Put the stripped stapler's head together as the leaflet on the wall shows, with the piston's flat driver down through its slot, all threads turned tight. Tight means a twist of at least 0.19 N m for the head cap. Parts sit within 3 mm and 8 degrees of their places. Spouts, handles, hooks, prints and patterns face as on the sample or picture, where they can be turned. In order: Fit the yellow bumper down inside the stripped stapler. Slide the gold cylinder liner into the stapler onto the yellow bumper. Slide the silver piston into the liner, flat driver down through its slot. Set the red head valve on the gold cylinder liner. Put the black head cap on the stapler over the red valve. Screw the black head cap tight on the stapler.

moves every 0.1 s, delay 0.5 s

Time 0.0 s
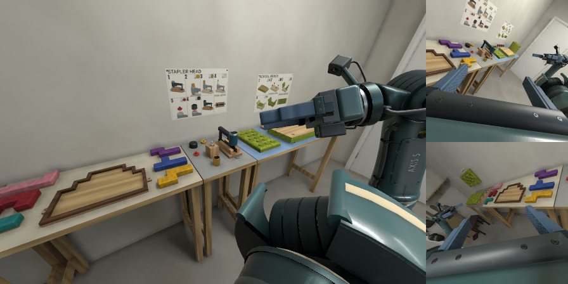C527 R525523320408529527538542583110e595579301 L419532275553513584582468453110e399591193 E449527

hold
E510503
E534509
E567518
E600526
E622532
E630534
E620532
E594525
E558515
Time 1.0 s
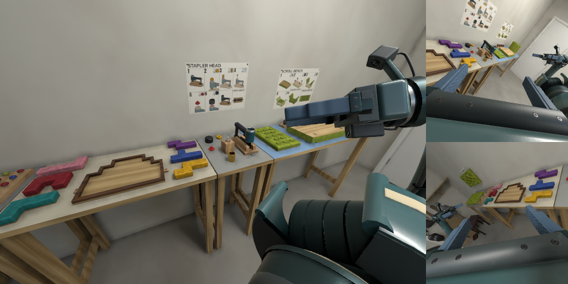C530 R545521312417529547555542572110e609577279 L431531292570513570570468436110e393590217 E462531

hold
hold
hold
hold
hold
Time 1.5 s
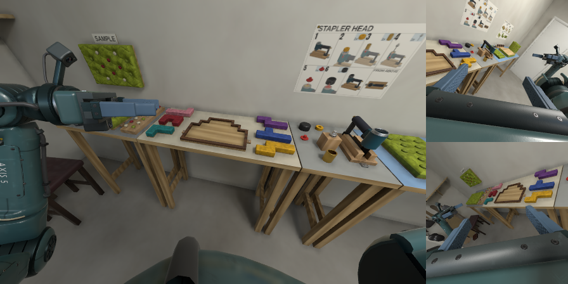C539 R583518275455529585585542531110e619574212 L477528320597513521524468408110e404587278 E495539

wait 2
R500496500e500496500 L500496500e500496500
R500489500e500489500 L500489500e500489500
R500482500e500482500 L500482500e500482500
R500477500e501477500 L500477500e500477501
R500472500e504472501 L500472500e500474504
R500474500e503474501 L500474500e500476503
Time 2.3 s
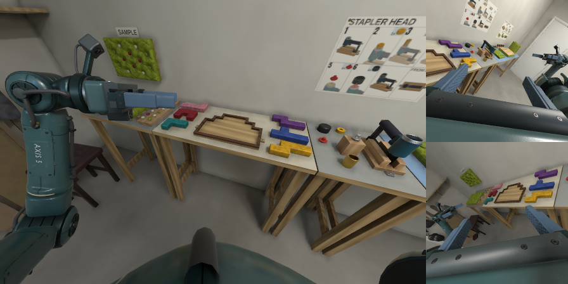C540 R585518272459529586587542527110e619573208 L481527321598513517520468407110e406586281 E497540

R500479500e500479500 L500479500e500479500
R500481500e499481500 L500481500e500480499
R500481500e499481500 L500481500e500481499
R500480500e500480500 L500480500e500480499
R500479500e500479500 L500479500e500479500
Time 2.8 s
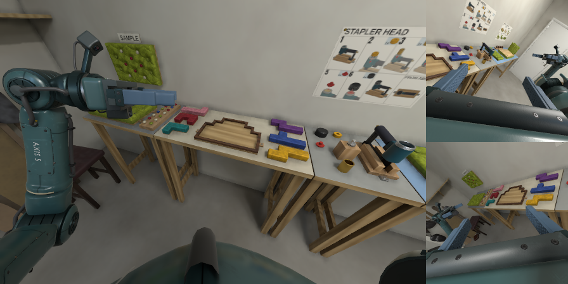C540 R585516272459529586587542527110e620571208 L481525321598513517520468407110e406584283 E497540

R500479500e500479500 L500479500e500479500
R500481500e499481499 L500481500e500480499
R500486500e495486498 L500486500e500484496
R500493500e496493499 L500493500e500491496
hold
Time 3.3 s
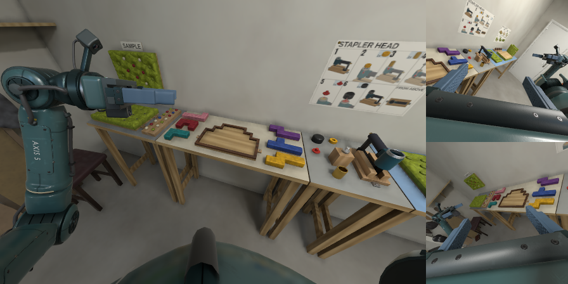C540 R585516272459529586587542527110e620572208 L481526321598513517520468407110e406585283 E497540

hold
hold
hold
hold
B502499496
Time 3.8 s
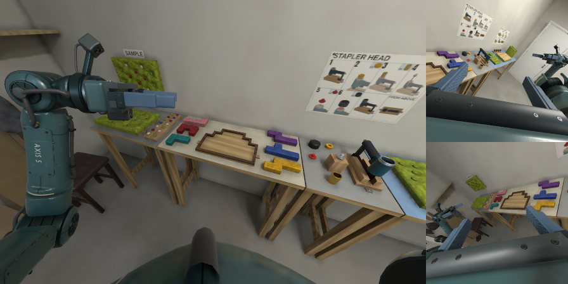C540 R585518272459529586587542527110e618574208 L481528321598513517520469407110e406587281 E497540

B505496489
B510492479
B514488469
B518484460
B521481452
B525478444
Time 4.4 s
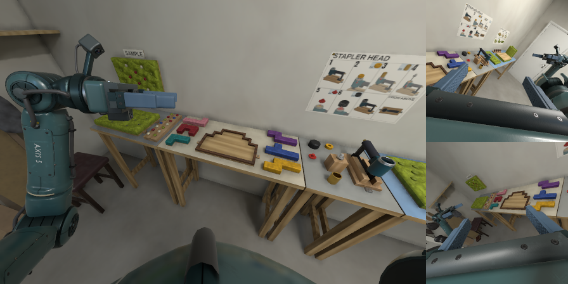C540 R585518272459529586587542527110e619574208 L481527321598513517520469407110e407587283 E497540

B527475437
B530472431
B532470426
B534468422
B535467419
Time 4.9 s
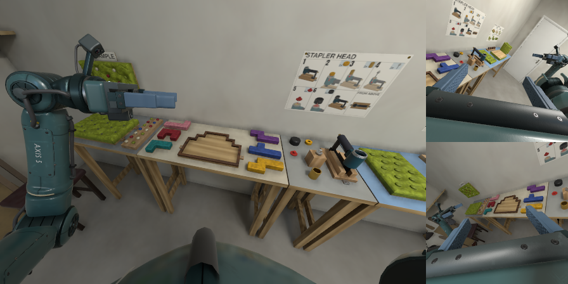C540 R585518272459529586587542527110e619574207 L481527321598513517520469407110e409587285 E497540

B535466417
B535466417
B535467418
B534468420
B533469423
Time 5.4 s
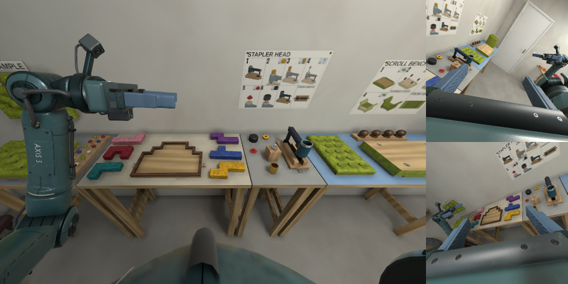C540 R585518272459529586587542527110e620574206 L481527321598513517520468407110e410587286 E497540

B531471428
B529473433
B527475438
B524479446
B520482454
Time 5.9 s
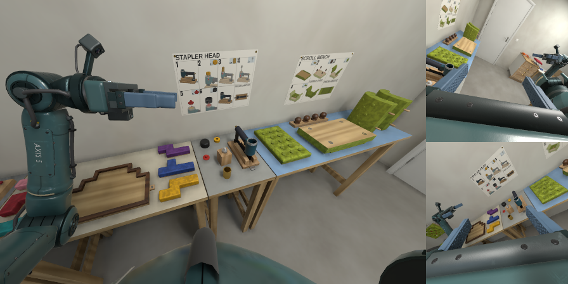C540 R585518272459529586587542527110e620574206 L481527321598513517520468407110e410587286 E497540

B517486462
B513489472
B509493481
B504497491
hold
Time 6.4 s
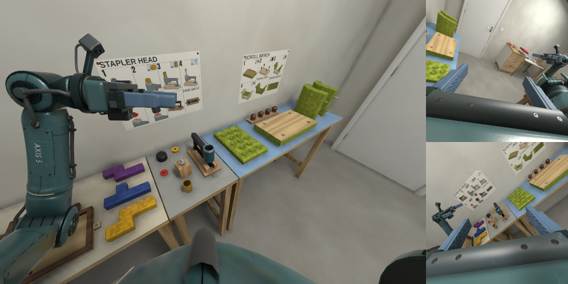C540 R585518272459529586587542527110e619574207 L481527321598513517520468407110e408587284 E497540

hold
hold
hold
R500500500
hold
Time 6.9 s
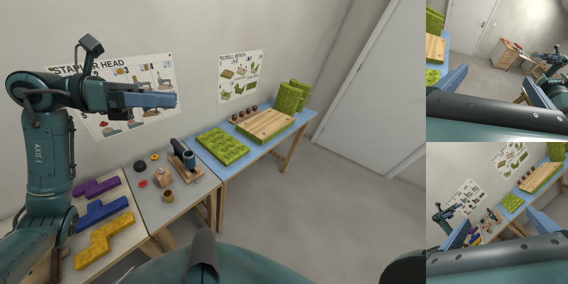C540 R585518272459529586587542527110e618574208 L481527321598513517520468407110e406587281 E497540

hold
hold
L492514509498496503460
L484528519497491506460
L478538526496488508460
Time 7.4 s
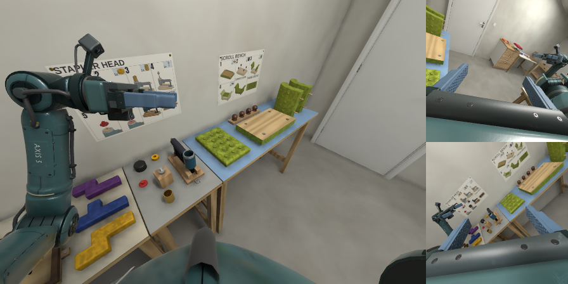C540 R585518272459529586587542527110e619574208 L481527321598513517520468407110e406587281 E497540

L475543529496487509466
L474545530495487509500
L473545530495486509500e491506482
L473545530495486510500e493505485
L473545530495486510500
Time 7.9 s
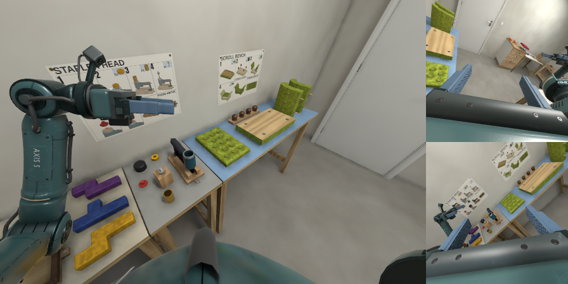C540 R585518272459529586587542527110e619574208 L475537328594520527532467411086e402588276 E497540

L473545530495486510500
L473545529495486509500
L472545529495486509500
L472544529495486510500
L472543529495486510500
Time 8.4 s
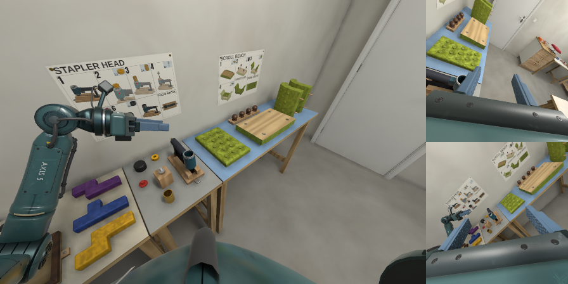C540 R585518272459529586587542527110e619574208 L461561344580539546559467426061e397591267 E497540

L472544528495486509500e505504502
L472544528495485509500e508505504
L472544528495485510500
L471543528495486510500
L471544527495486509500
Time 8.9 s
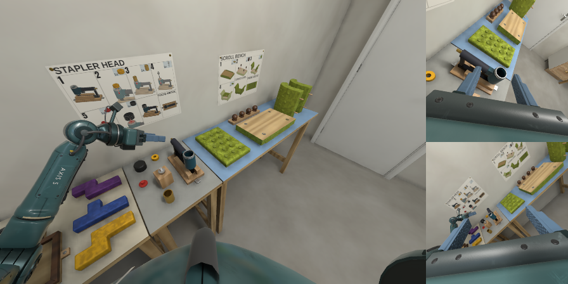C540 R585518272459529586587542527110e619574208 L447585360558556559580473447061e395592264 E497540

L471543527496486509500
L471543527496486509500
L472540526496486509500
L475538524496487508500
L480530519497490507500
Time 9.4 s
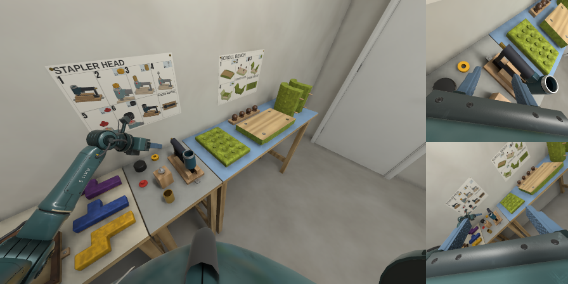C540 R585518272459529586587542527110e619574208 L430611377529570565595485474061e400593268 E497540

L485522514497492505500
L492510508
L498503503500498501500
hold
hold
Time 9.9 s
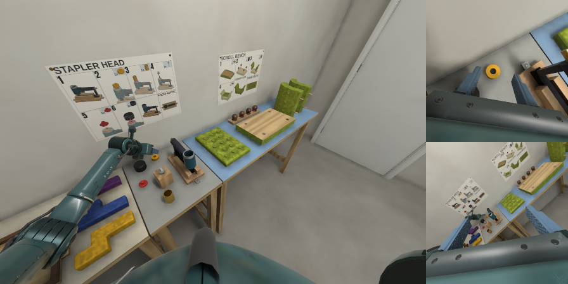C540 R585518272459529586587542527110e619574208 L419630388506577563600498494061e408591278 E497540

L505505503
L508510506
L509514506
L507516505
L504515502
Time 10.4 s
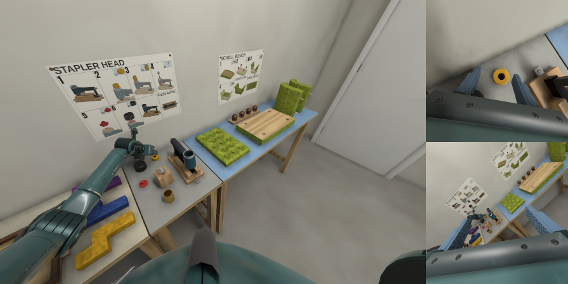C540 R585518272459529586587542527110e619574208 L417633390501578563600500499061e410590280 E497540

L501512501e500497502
L499507500
L499502500
hold
L500500500500500500467
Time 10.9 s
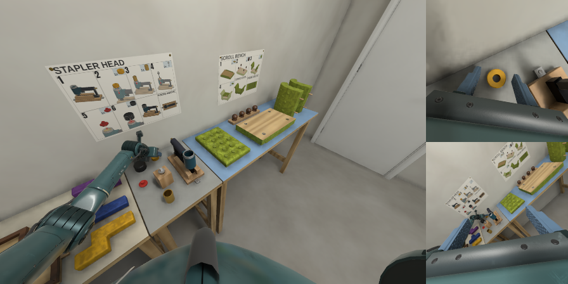C540 R585518272459529586587542527110e619574208 L420639393501578563600500498061e414590283 E497540

hold
hold
hold
hold
hold
hold
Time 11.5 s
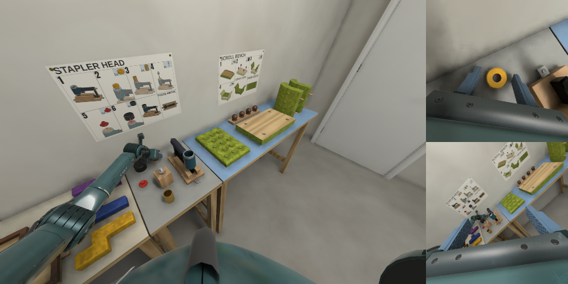C540 R585518272459529586587542527110e619574208 L420641393501578563600500498047e414590283 E497540

hold
L500487500500501500500
L501473500
L504461499500502500500
L510455497500503500500
L517452494499504500500
L525455490499504500500
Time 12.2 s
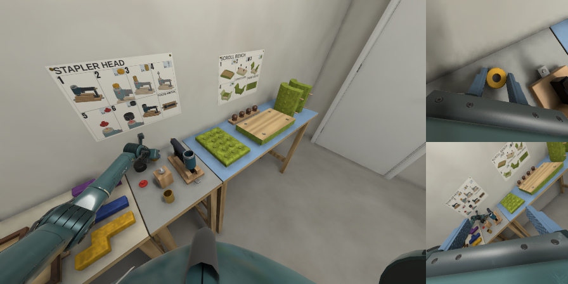C540 R585518272459529586587542527110e619574208 L420641393501578563600500498038e413590283 E497540

L533462487500505500500
L539468485500504500500
L543474483499504499500
L545476482499504499500e512505503
L545478482500504500500
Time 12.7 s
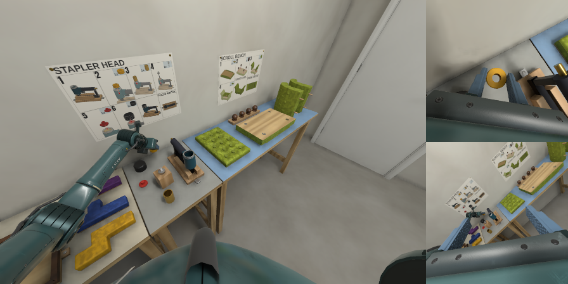C540 R585518272459529586587542527110e619574208 L425619391504578562600500493038e408586282 E497540

L545478482500504500500e509498507
L545478482500504500500e505492510
L545480481500504500500
L545488481499504500500e511494510
L541497483499504500500e509494509
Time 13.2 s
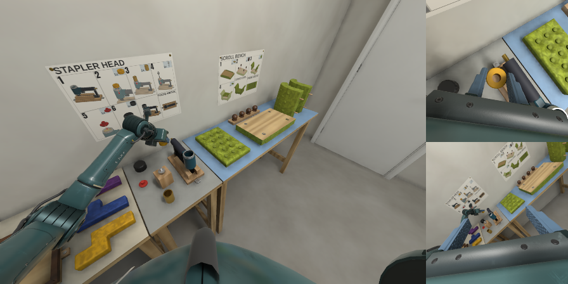C540 R585518272459529586587542527110e619574208 L447603381509578562599500486038e412588284 E497540

L528508489e506500503
L513516494
L504513498
hold
hold
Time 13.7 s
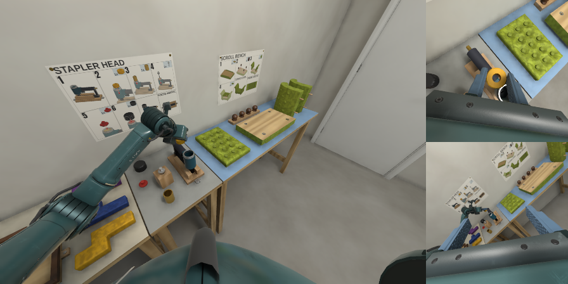C540 R585518272459529586587542527110e618574208 L470593371513578561598500479038e416584289 E497540

hold
L498504495
L497507490
L497508489
L498507491
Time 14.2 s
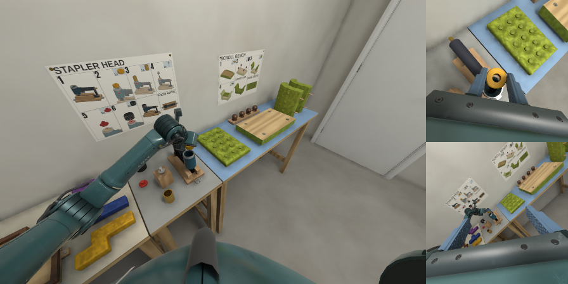C540 R585518272459529586587542527110e619574208 L476598369514578561597500478038e417586288 E497540

L499507495
L500507498
L500507500
L500507500
L500507500
L500506500
